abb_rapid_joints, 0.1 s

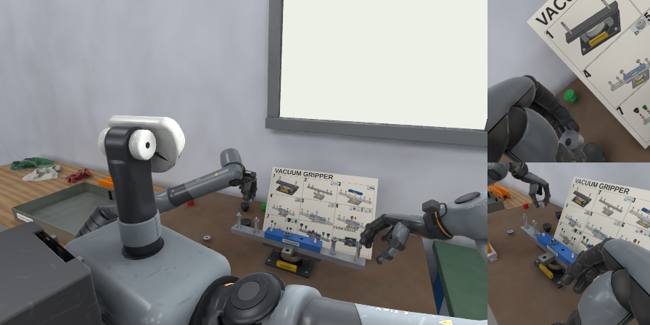R joints 101 107 -109 96 -23 72 143, 463 -301 246, -38 44 -81, 77 64 0, 47, tips 17 15 124, 26 78 125, 6 79 124, -13 40 67. L joints 50 51 -34 109 41 -93 56, 643 198 171, 3 2 -100, -99 -14 -3, 19, tips 17 -27 123, 25 -63 125, 6 -63 125, -14 -43 56. Torso joints 590. Base. Camera -158 -370 648, 76 56 -31, 59 -81 -1
T_ROB_R: MoveAbsJ [100.9,107.1,-109.4,95.6,-23.2,72.2,142.6], vmax, fine, tool0;
T_ROB_R: g_MoveTo 47.1;
T_ROB_R: Set_thumb [16.9,15.0,123.8];
T_ROB_R: Set_index [26.4,78.4,124.8];
T_ROB_R: Set_middle [5.6,78.7,124.5];
T_ROB_R: Set_ring [-13.1,40.2,66.7];
T_ROB_L: MoveAbsJ [50.3,51.1,-34.1,108.7,41.0,-92.6,55.7], vmax, fine, tool0;
T_ROB_L: g_MoveTo 19.3;
T_ROB_L: Set_thumb [16.8,-27.1,123.4];
T_ROB_L: Set_index [24.9,-62.5,124.6];
T_ROB_L: Set_middle [5.6,-63.3,125.3];
T_ROB_L: Set_ring [-13.6,-43.2,56.1];
Set_torso [589.6];
Set_base [0.0,0.0,0.0];

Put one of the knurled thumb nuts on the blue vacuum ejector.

T_ROB_R: Set_thumb [17.0,14.9,123.8];
T_ROB_R: Set_index [26.7,77.6,124.8];
T_ROB_R: Set_middle [5.6,78.4,124.9];
T_ROB_R: Set_ring [-13.1,39.9,67.0];
T_ROB_L: MoveAbsJ [53.7,46.8,-37.0,111.9,38.9,-99.6,62.7], vmax, fine, tool0;
T_ROB_L: g_MoveTo 4.8;
T_ROB_L: Set_thumb [20.8,-58.1,111.4];
T_ROB_L: Set_index [23.9,-48.5,118.6];
T_ROB_L: Set_middle [5.6,-45.0,117.1];
T_ROB_L: Set_ring [-13.4,-43.3,56.1];
Set_base [-0.2,0.0,0.0];
